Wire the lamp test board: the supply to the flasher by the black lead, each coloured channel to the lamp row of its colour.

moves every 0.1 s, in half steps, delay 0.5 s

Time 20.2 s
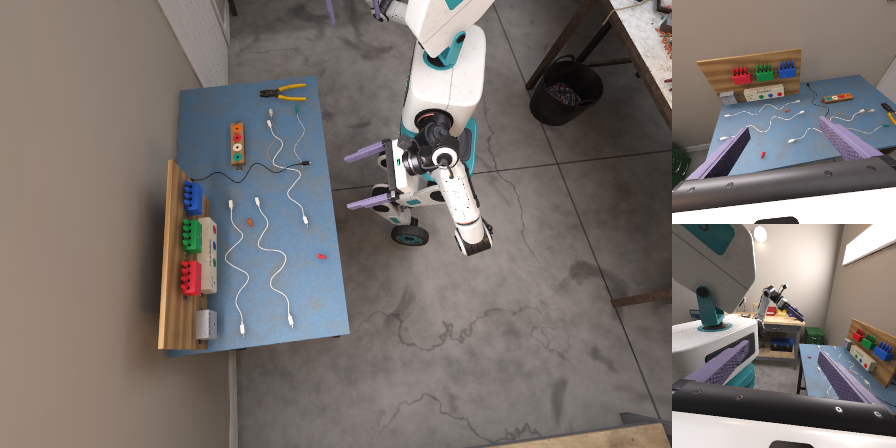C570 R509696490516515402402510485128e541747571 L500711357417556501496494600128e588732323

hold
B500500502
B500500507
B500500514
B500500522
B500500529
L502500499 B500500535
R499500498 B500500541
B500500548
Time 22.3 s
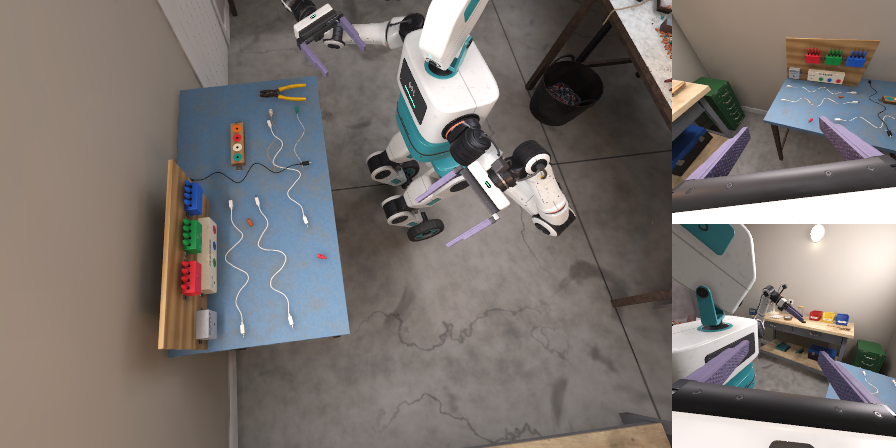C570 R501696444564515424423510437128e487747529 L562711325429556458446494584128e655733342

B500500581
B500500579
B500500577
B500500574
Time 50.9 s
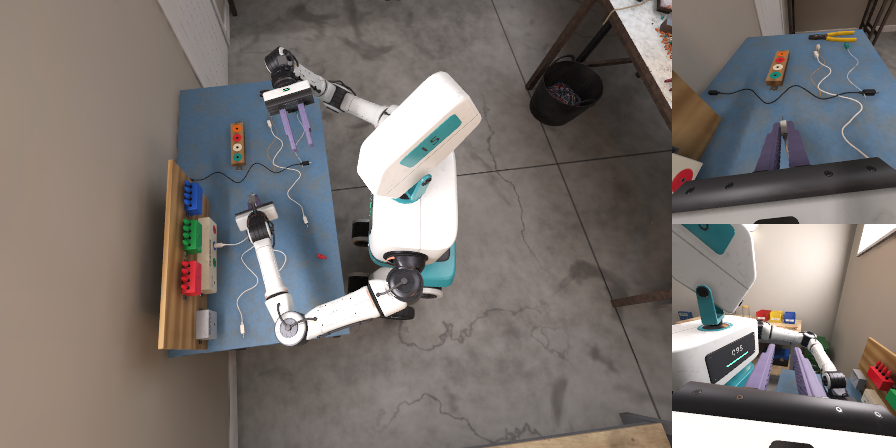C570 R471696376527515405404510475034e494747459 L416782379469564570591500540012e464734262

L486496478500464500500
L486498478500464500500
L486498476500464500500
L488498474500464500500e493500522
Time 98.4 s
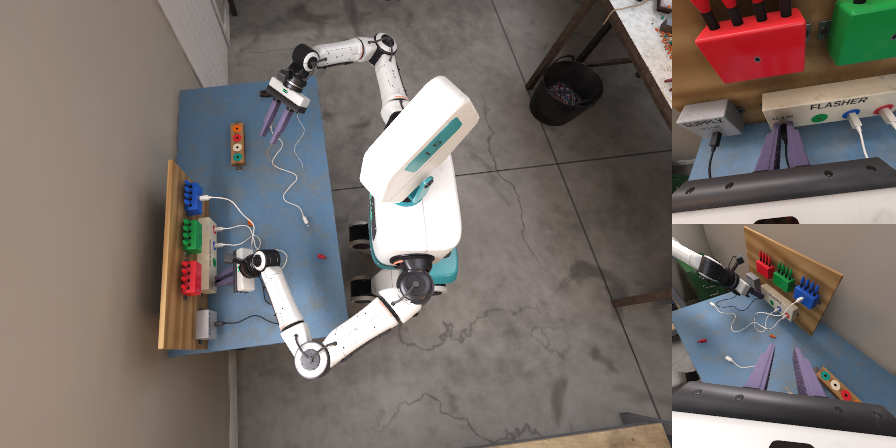C570 R438734409450564442425500566033e530720484 L392783304427567490488501599012e477732245

L494498499
L500498500
L504498502
L498498501
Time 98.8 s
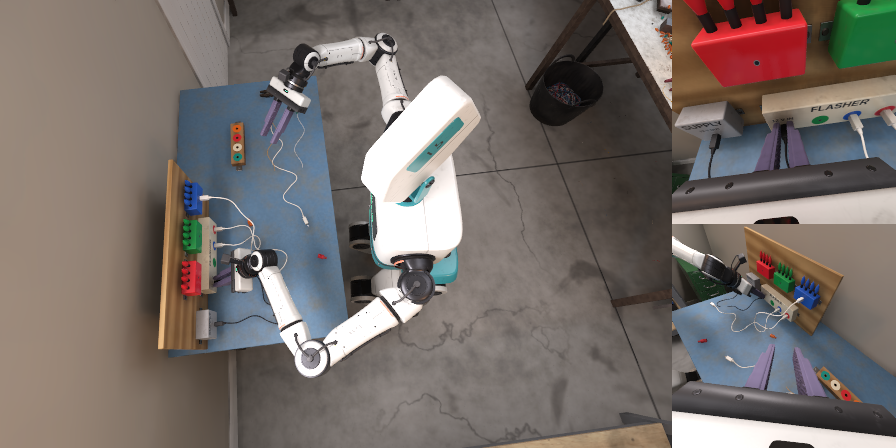C570 R438734409449564442425500566033e531720484 L392784304427568491488501599012e477732245

L494498502
L493498500
hold
hold
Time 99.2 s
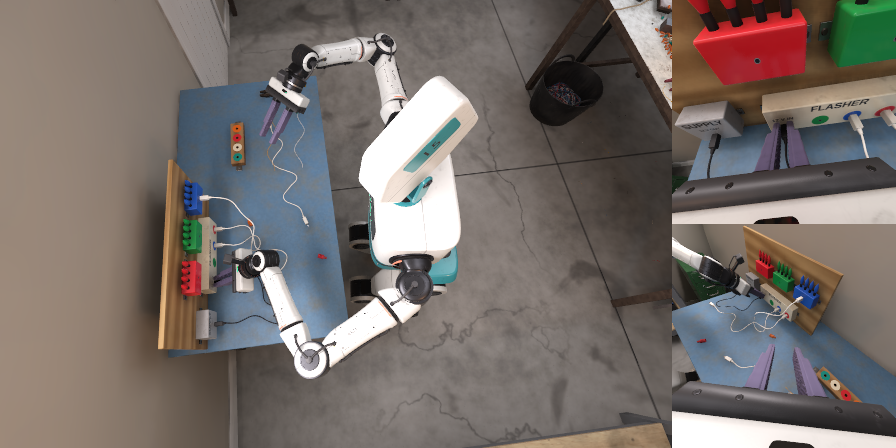C570 R437735409450564442425500566033e530720484 L392784304425566491488500599012e478732244

L500500500500500500500
hold
hold
hold
L500500500500500500522
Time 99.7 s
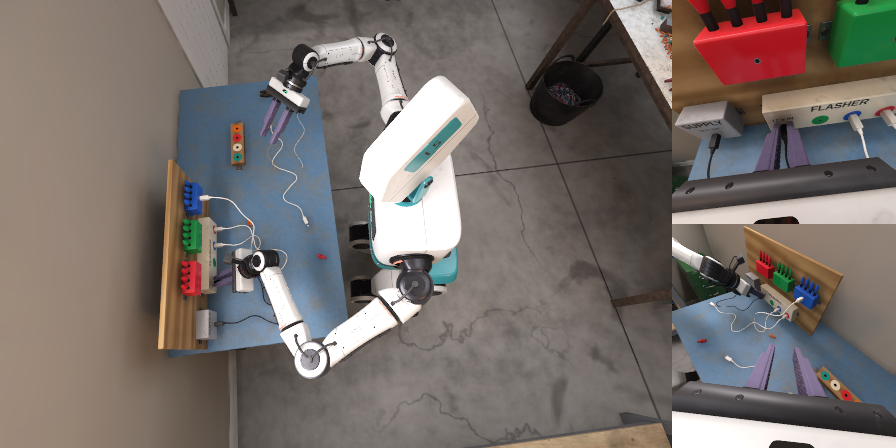C570 R437734409450564442425500566033e531720484 L392784304426566491488501599012e478732245

hold
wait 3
L500502500
R504510492500496500500 L506490501501500502500
R517536472500484500500 L523462502501502502500
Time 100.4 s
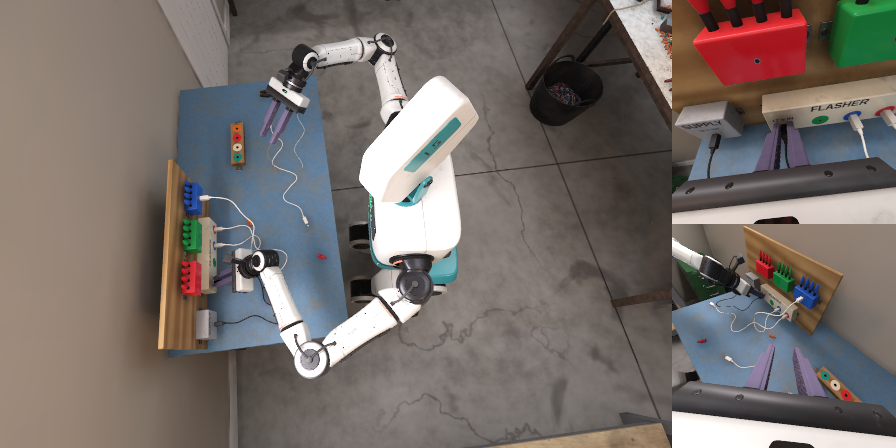C570 R437735409450564442425500566033e530720484 L392784304426566491488501599022e478732245

R531560453502472499500 L540440495501504502500
R538572446502466499500 L555436478500510500500
R541576442502464499500 L559450456500518500500
R541578439502462499500 L558470435500526500500
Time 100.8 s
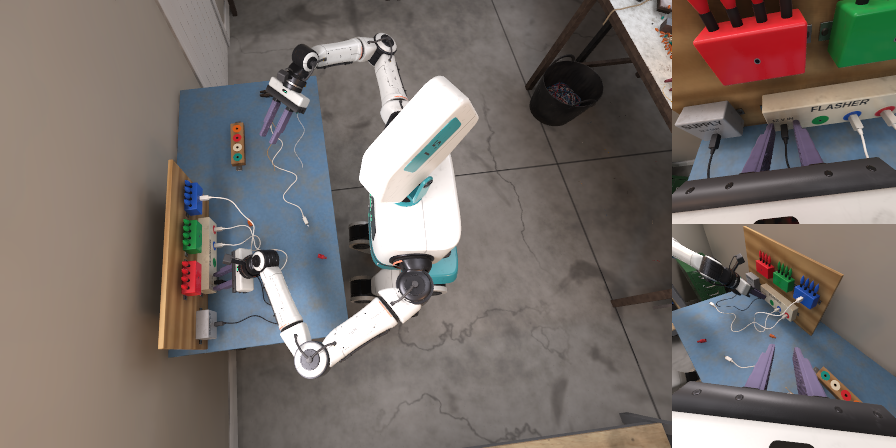C570 R437735408450564441424500565033e531720484 L392783304426566491488500599034e478732244

R542580441502462499500 L556488425500532500500
R542580444502462499500 L554494419500534500500
R542578444502464499500 L554496419500534500500
R542578444501464502500 L552496420500532500500
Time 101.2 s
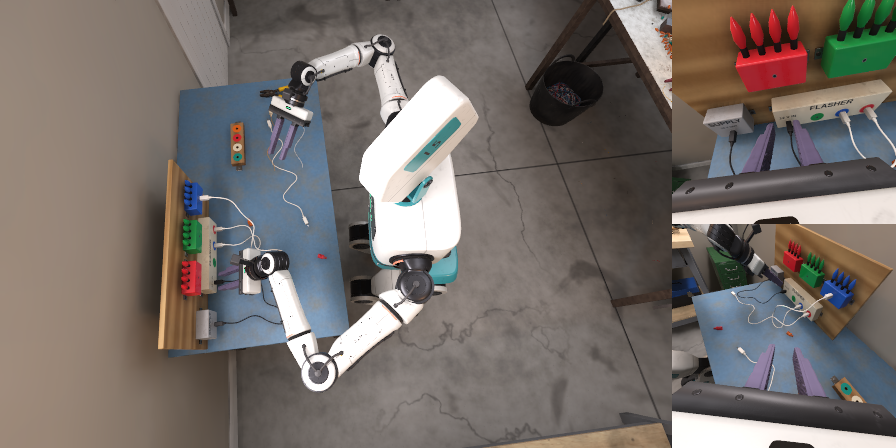C570 R445750397466565432411500545033e529721484 L403770299424565497496500600034e486727233

R538572449501466502500e449518481 L549496425500530500500
R530560458502472499500e456514484 L542496436501526502500
R522542471502480499500 L531496453501520502500
R512524485502490499500 L516498477
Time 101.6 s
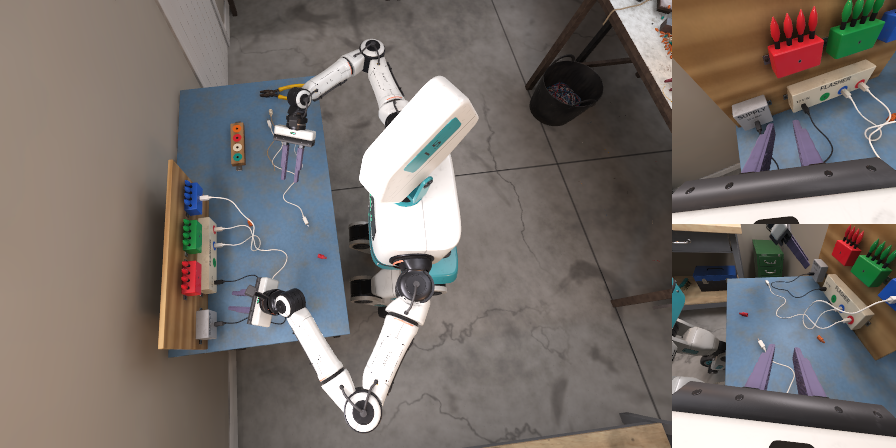C570 R454768384487566426402500517033e520725482 L415768282426565516521500598034e514725214

R506510494500496500500
hold
hold
hold
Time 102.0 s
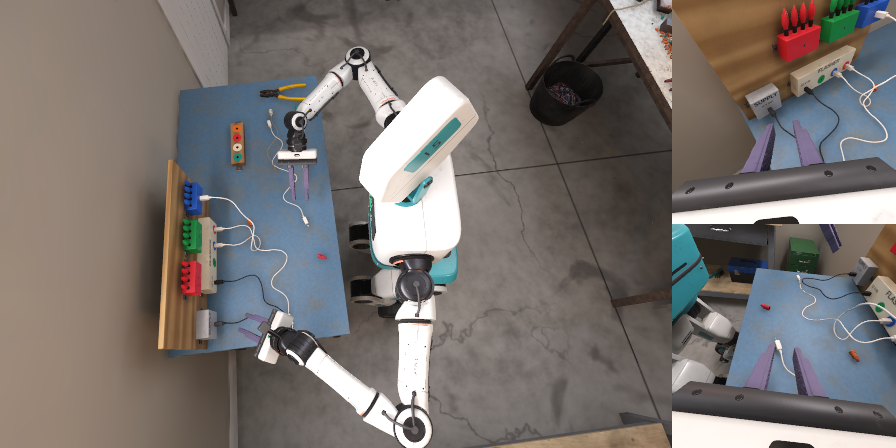C570 R461781374503567425400500496033e510729479 L424767268429564530539499592034e537723210

hold
hold
R502514482501494502500
R505528463501488502500
R506538458502486499500
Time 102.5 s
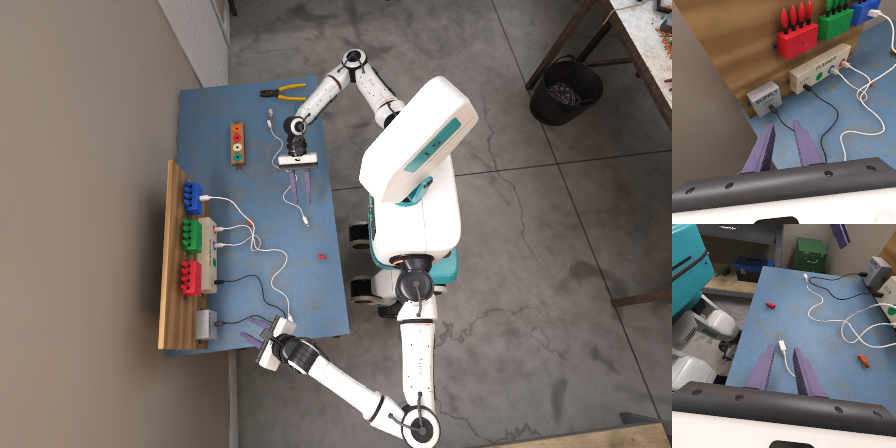C570 R462783373505567425400500494033e510729478 L424767267430564531540499592034e537723209

R505542463502488499500
R504538473
R503532483498498501500
R502524492
R501518497500500500500
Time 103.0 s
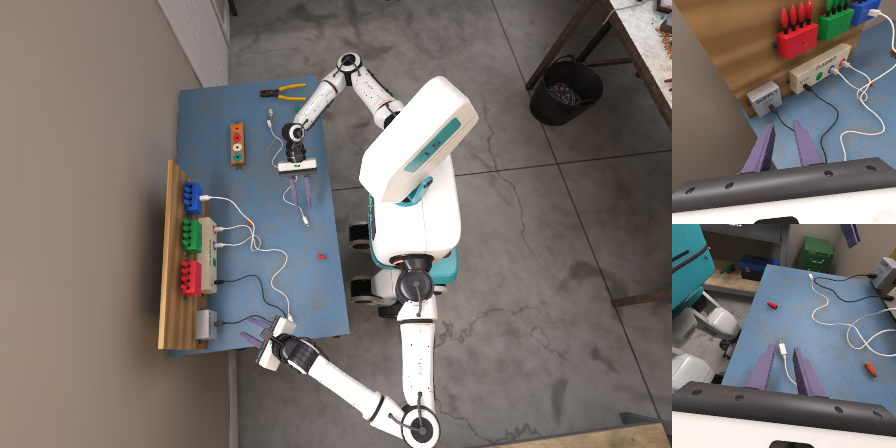C570 R462788367510567427401500487033e503732474 L424767267430564531540500592034e537723209

R499508498
R500502500
hold
R500500500500500500466
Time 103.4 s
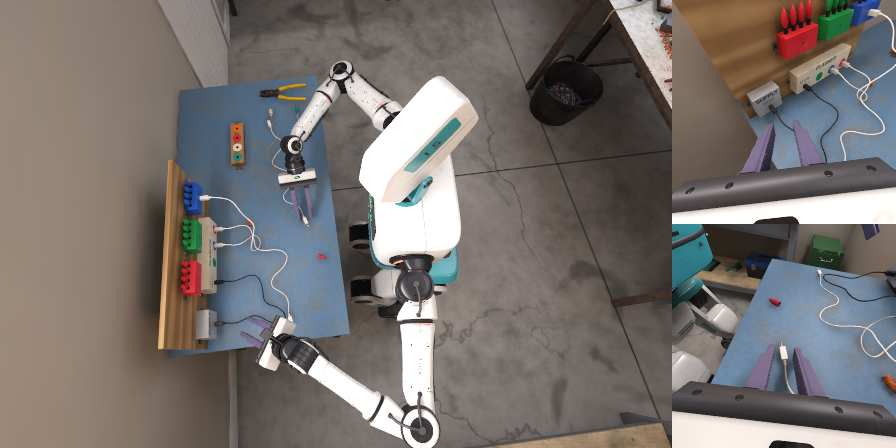C570 R463795363512567427401500483033e499736471 L424767267430564531540500592034e537723209

R500500500
hold
hold
hold
hold
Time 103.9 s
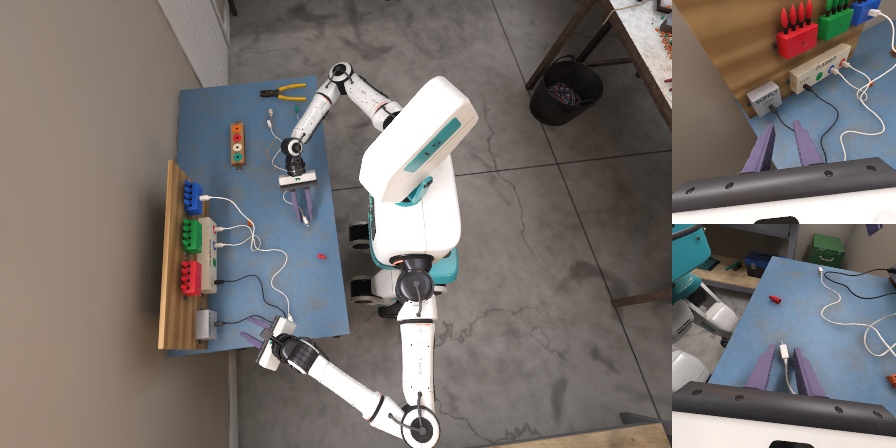C570 R463796363512567427401500483033e499736471 L424767267430564531540500592034e537723209

hold
hold
R492464496
R484428491
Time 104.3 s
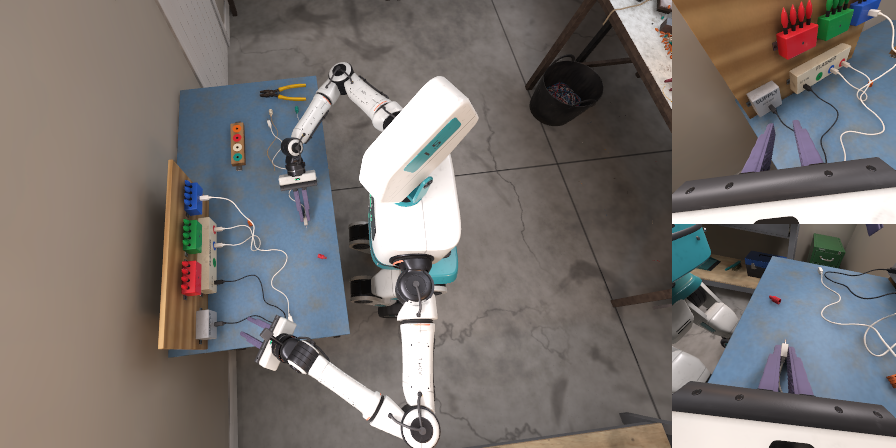C570 R463796363512567427401500483012e499736471 L424767267430564531540500592034e537723209

R481408489e485464496
R478402488497500499500e483462492
R478398488494500499500e486468493
R477396487493500497500e484472491
R478396486492500498500e482470488
R476400485492502498500
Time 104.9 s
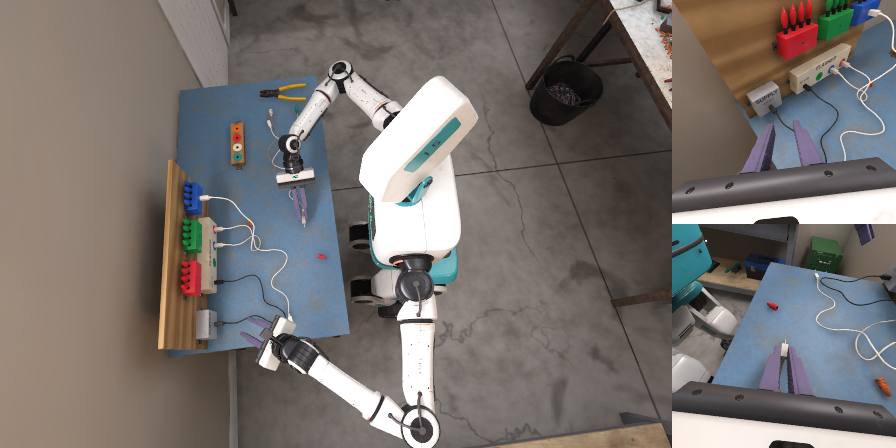C570 R461786362512567427401500483012e497731471 L424767267430564531540500592034e537723209

R472412483492512498500
R467432479490524499500
R467460479491532501500
R469484482491536501500
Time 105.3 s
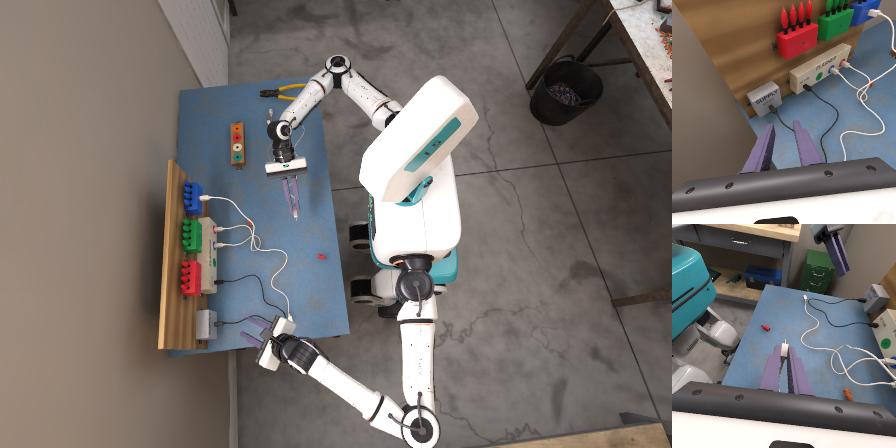C570 R456763359513564425401500484012e493724468 L424767267430564531540500592034e537723209

R470498484493536500500
R467500483494536502500
R465500480494536502500
R464500478494536502500
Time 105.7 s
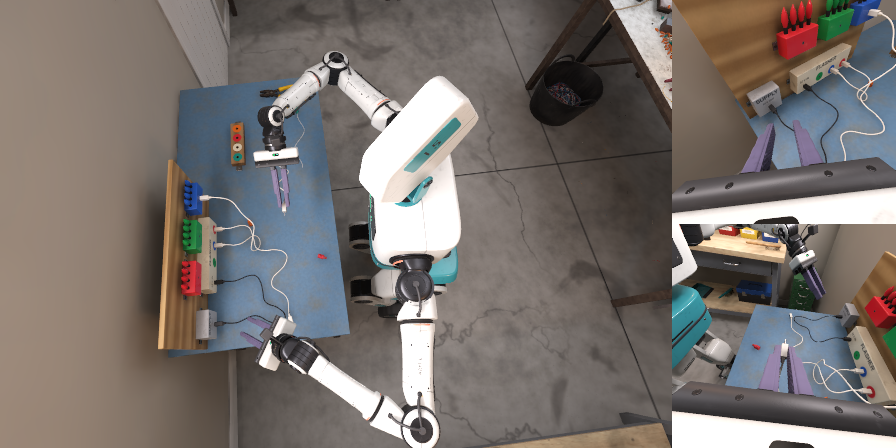C570 R449746355503559420400500496012e493720468 L424767267430564531540500592034e537723209

R460500476494538502500e488464486
R459500474495538503500
R459502474497536502500
R457502471498536501500
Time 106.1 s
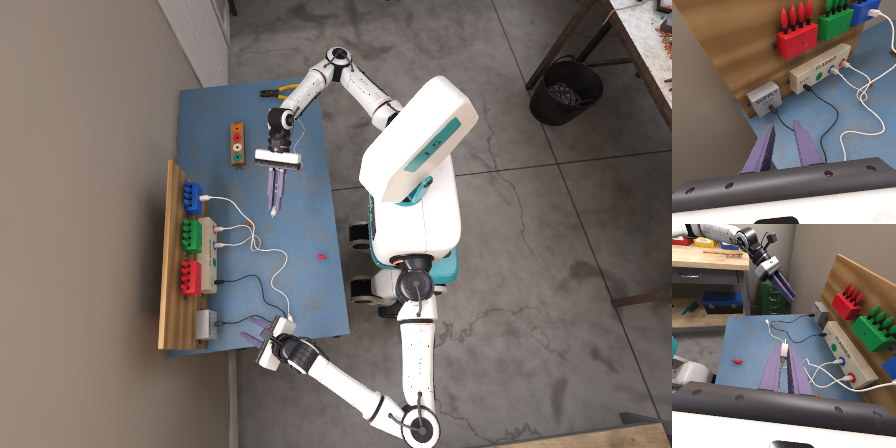C570 R442745351481555419403500523012e494717469 L424767267430564531540500592034e537723209

R452502472498536501500
R451502470498538501500e450502442
R451508470498538501500e448504432
R454512470500538500500e449506426
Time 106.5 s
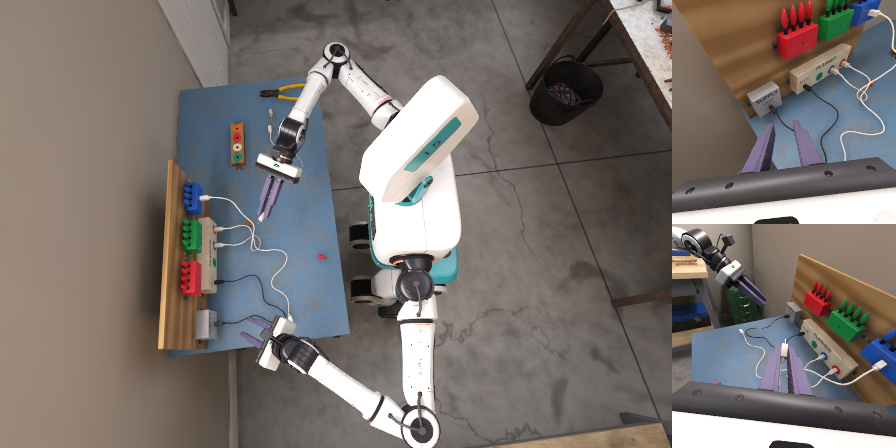C570 R434745346458552425413499549012e490711464 L424767267430564531540500592034e537723209

R457522471501538497500e451506419
R461532470502538496500
R466546470504536495500
R470560469503536493500
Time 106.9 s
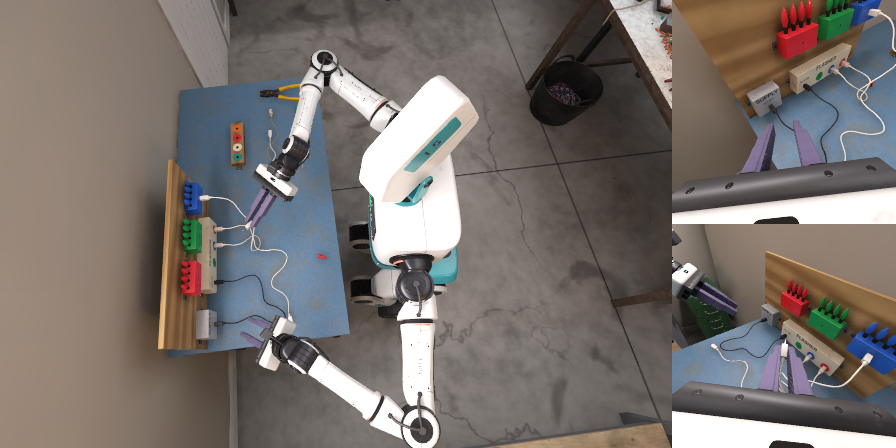C570 R423746339439551439429499570012e479711452 L424767267430564531540500592034e537723209

R476578471502536492500
R478590471503534491500e481538400
R475594473505532489500e489540404
R469588475504526488500e497542420
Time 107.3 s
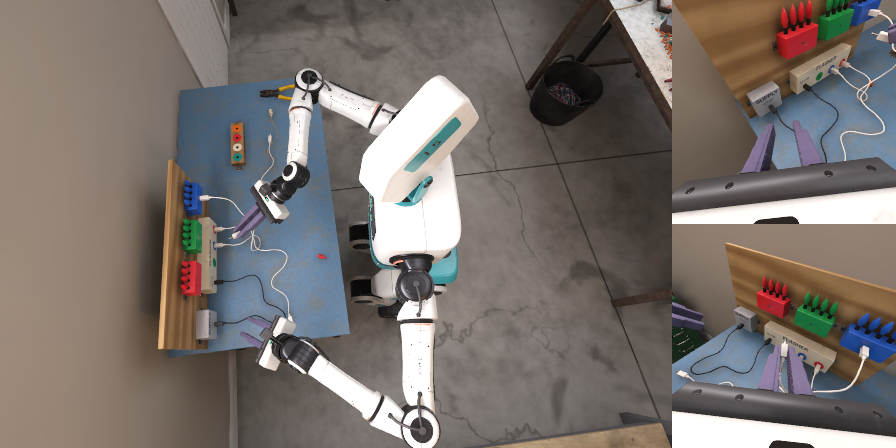C570 R414752333426553459452500588012e469713432 L424767267430564531540500592034e537723209

R465572483501516487500
R465550490501508487500
R475528495
R488510496499500496500
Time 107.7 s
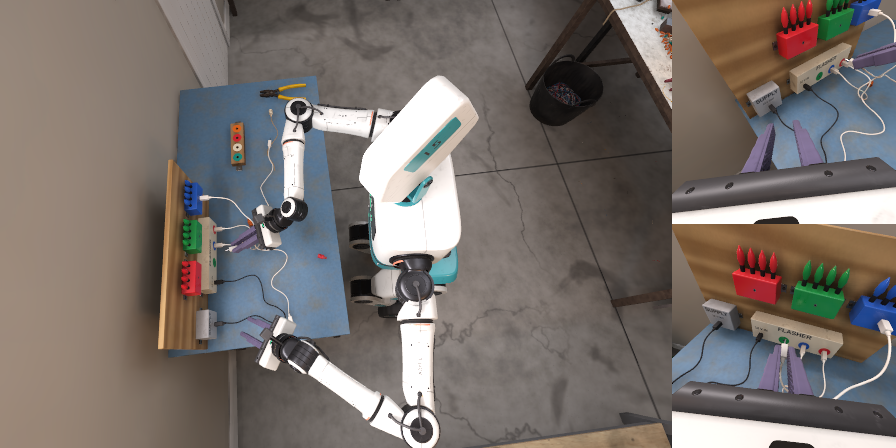C570 R408770326422559481477500597012e464722410 L424767267430564531540500592034e537723209

R497504499
hold
hold
hold
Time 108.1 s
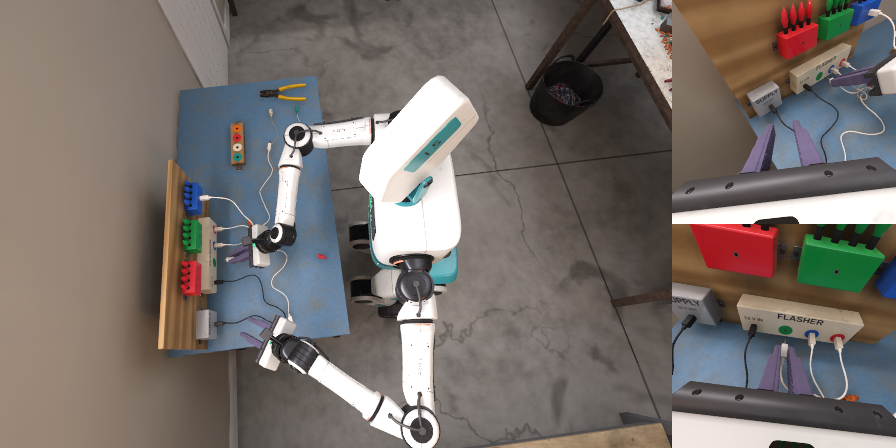C570 R401784323426566492489499599012e464727401 L424767267430564531540500592034e537723209

hold
hold
hold
hold
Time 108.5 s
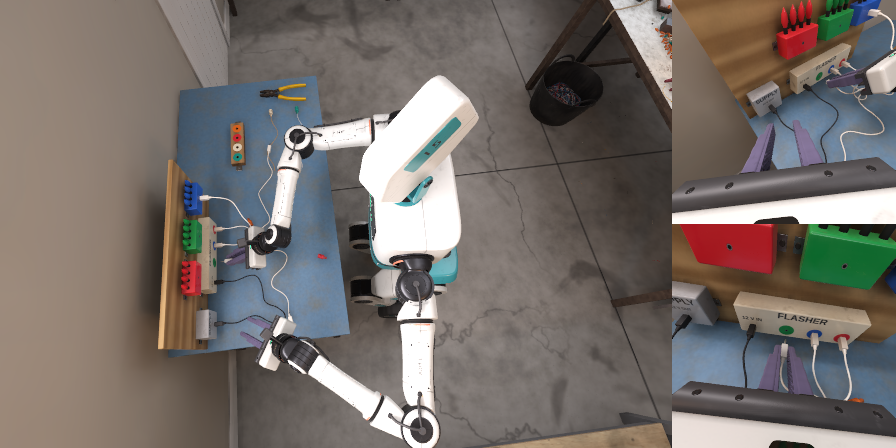C570 R400785322427567491488500599012e464728401 L424767267430564531540500592034e537723209

R487498499
R477498498
R478500495
R482500495
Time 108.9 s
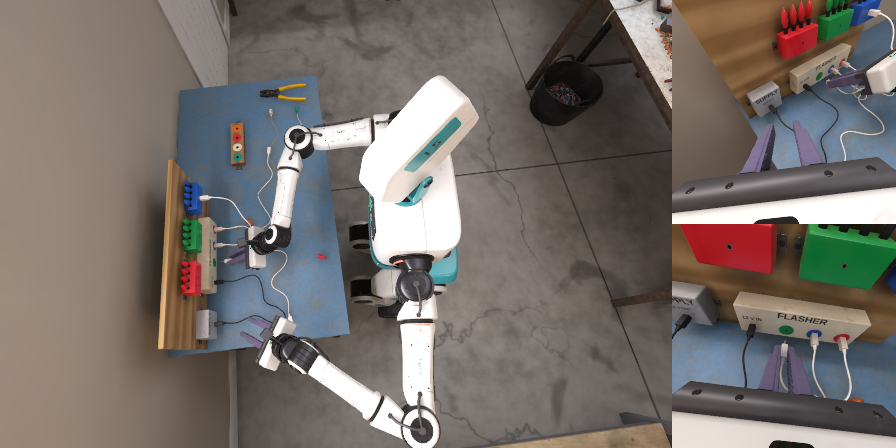C570 R400785322427567491488500599012e464728401 L424767267430564531540500592034e537723209

R486500497
R487500499
R487500499
R484500498
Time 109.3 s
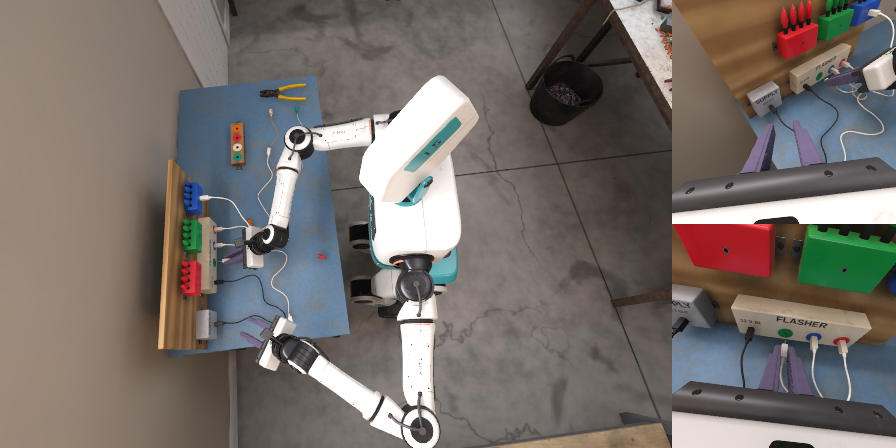C570 R397784322427567491488500599012e464728400 L424767267430564531540500592034e537723209

hold
hold
hold
R486500500
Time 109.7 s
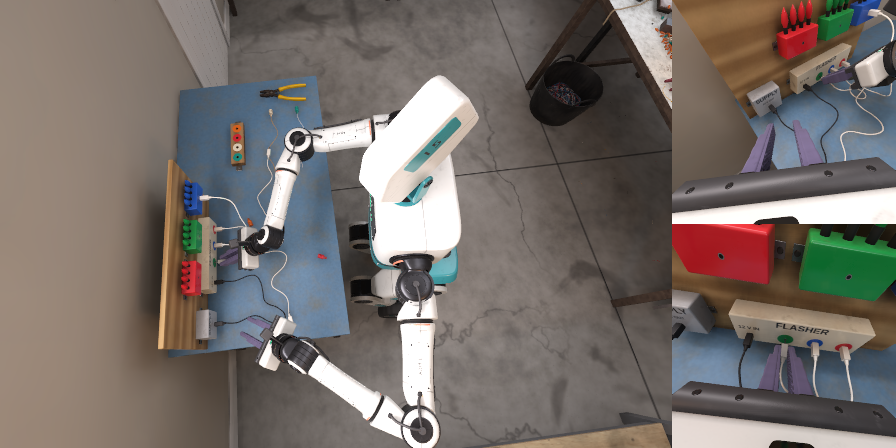C570 R394784322427567491488500599012e465728399 L425767267430564531540500592034e537723209

R476500499
R470500498499500503500
R469500497
R467500498
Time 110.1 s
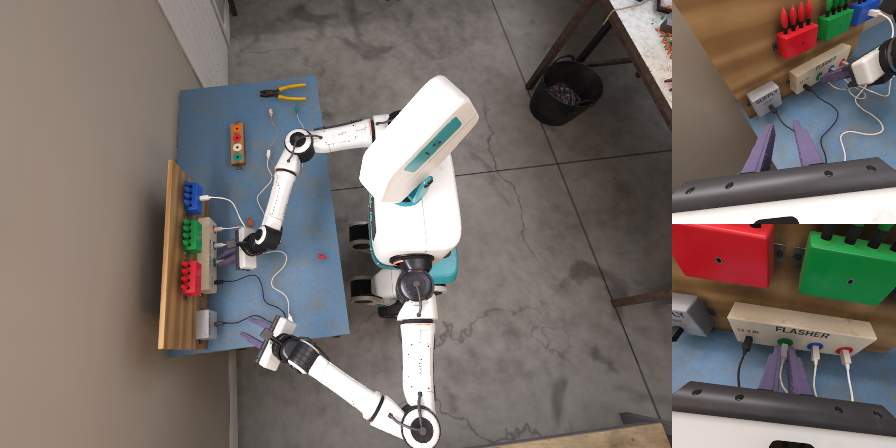C570 R393784321427567491488500599012e465728398 L424767267430564531540500592034e537723209

R470500498
R480500499
R493500500
R498500501
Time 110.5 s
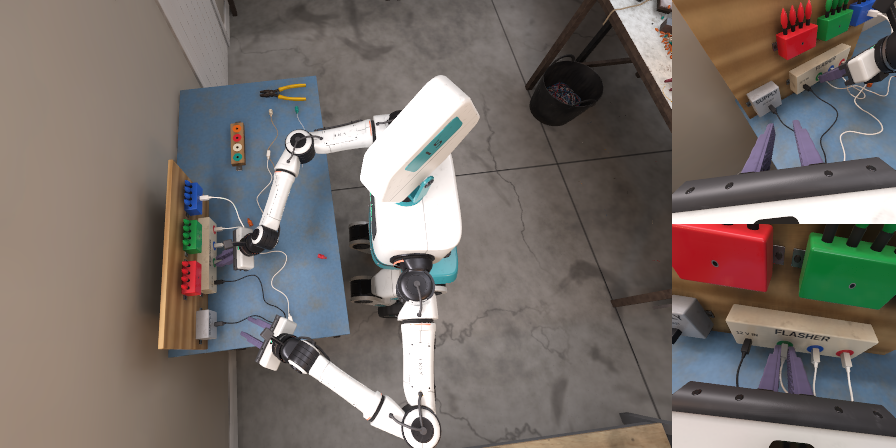C570 R391784321428568492488500599012e465728397 L425767267430564531540500592034e537723210

R503500501
R497498499
R493498500
R492498498
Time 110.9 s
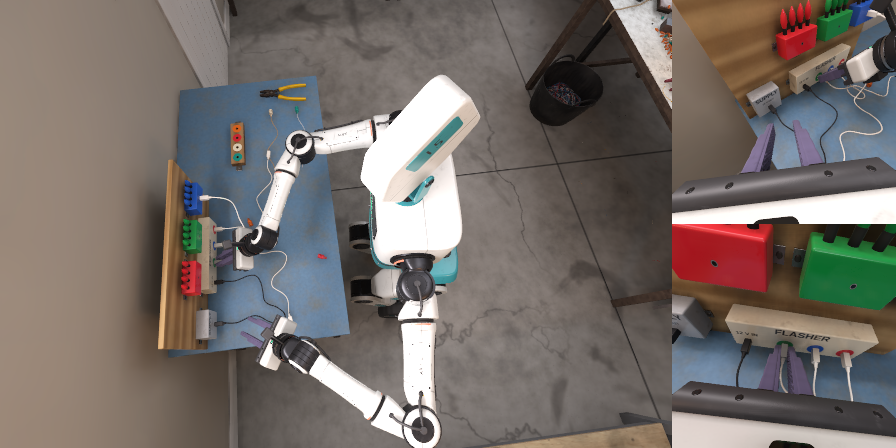C570 R391784321428569492488500599011e465728397 L425767267430564531540500592034e537723209

hold
hold
R500502500500500500500
hold
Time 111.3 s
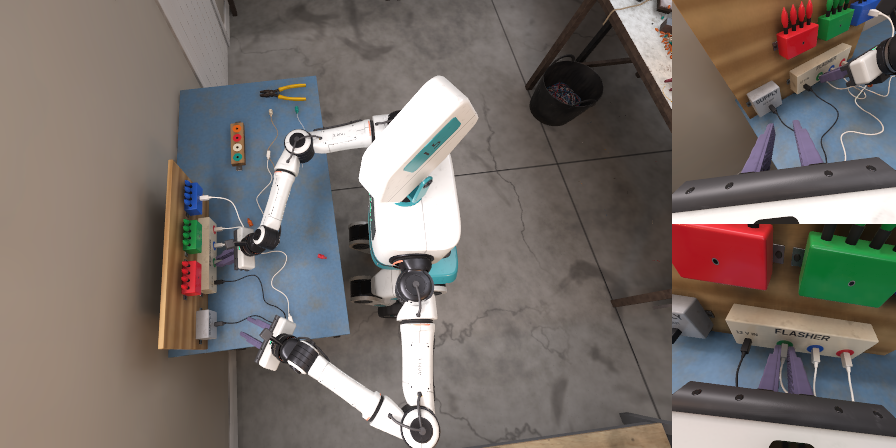C570 R391784321427567491488500599011e465729398 L424767267430564531540500592034e537723209

hold
hold
R500502500500500500522
hold
hold
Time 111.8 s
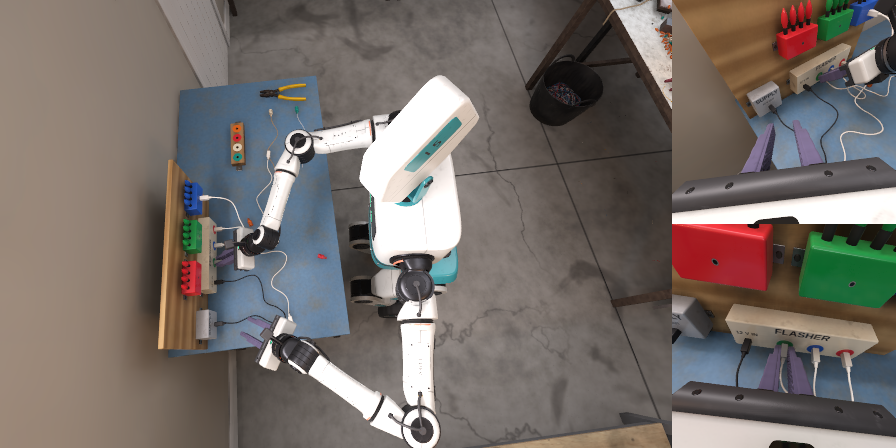C570 R391784321427568491488500599011e465728398 L424767267430564531540500592034e537723209

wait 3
R506486501
R523458502
R540438502499494503500
R552440499499482503500
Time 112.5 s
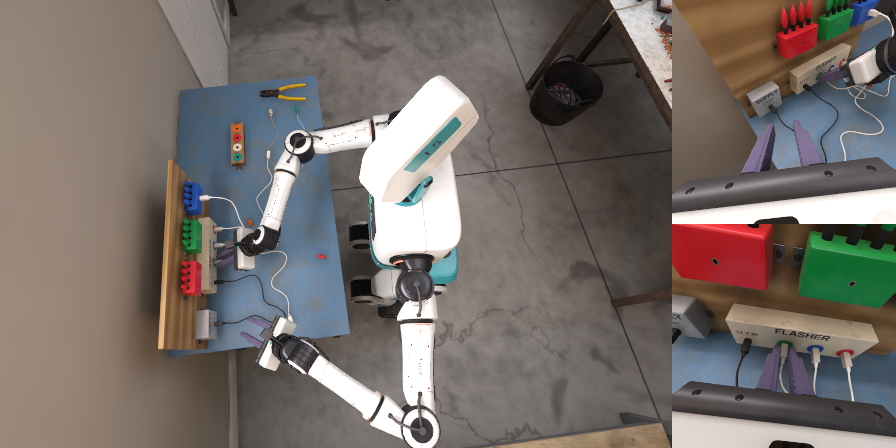C570 R391785321427568491488500599033e465729398 L424767267430564531540500592034e537723209

R553458496500474500500
R544482490500468500500
R534502487500464500500
R533510488500462500500
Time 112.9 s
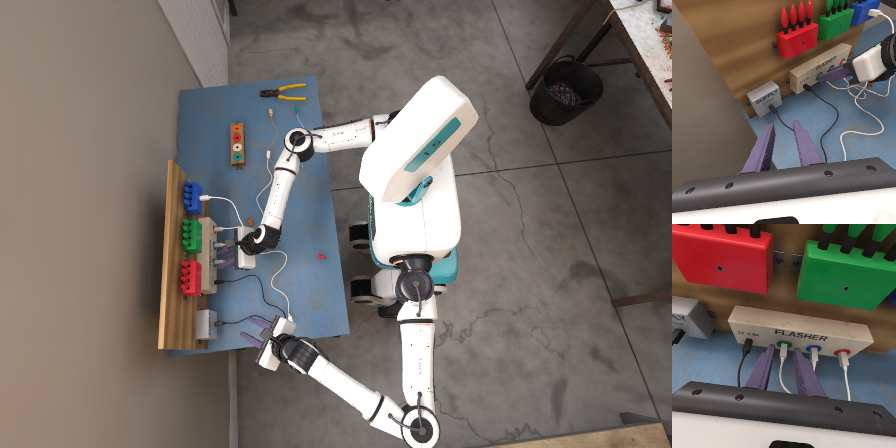C570 R395779321427567491487500599033e464725401 L424767267430564531540499592034e537723209

R533510488500462500500
R532508486500464500500
R532510486498464501500e504498538
R534510487498464501500
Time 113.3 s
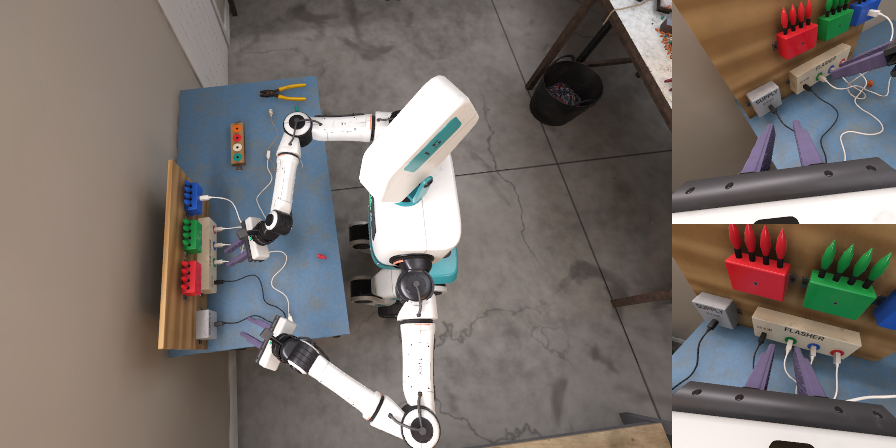C570 R405772320429566475467500594033e464722412 L424767267430564531540499592034e537723209

R534508490500464500500
R533508488500462500500
R533508488498462501500
R536510488497464499500
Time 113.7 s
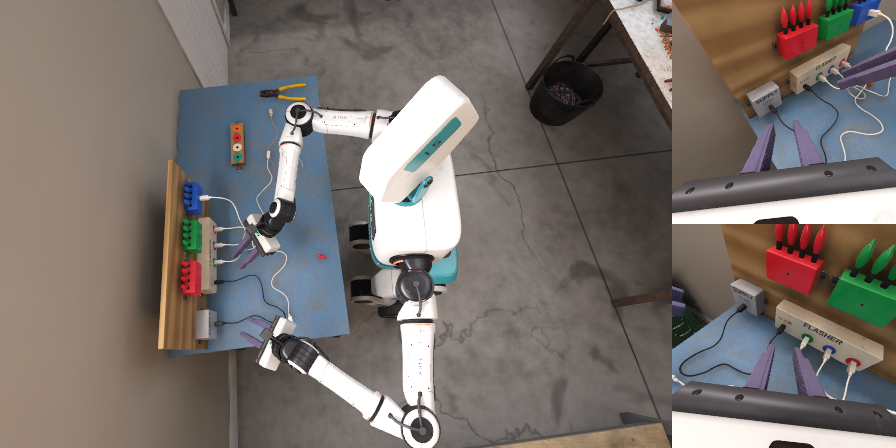C570 R412774317439566456442500581033e465723422 L424767267430564531540499592034e537723209

R537512490499464498500
R535512491500462500500
R533512492500462500500
R534512494498462501500
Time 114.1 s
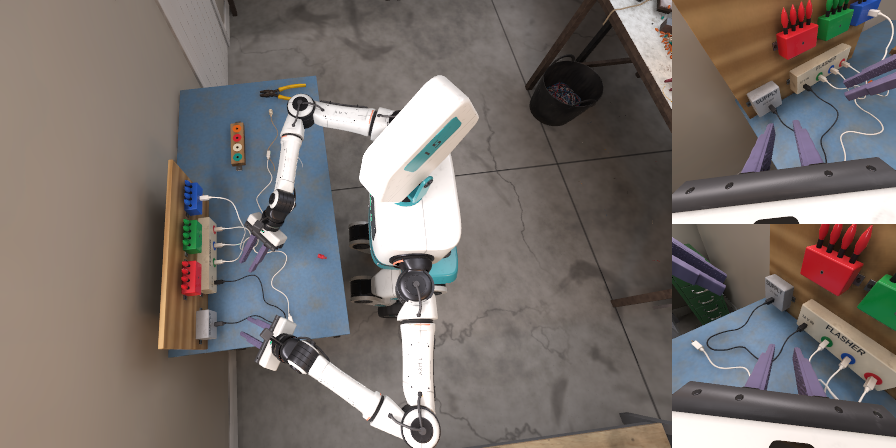C570 R420775314453565441421499562033e467723428 L424767267430564531540499592034e537723209

R536512493498464501500
R537514495500464500500
R536514496500464500500
R531512496498468501500
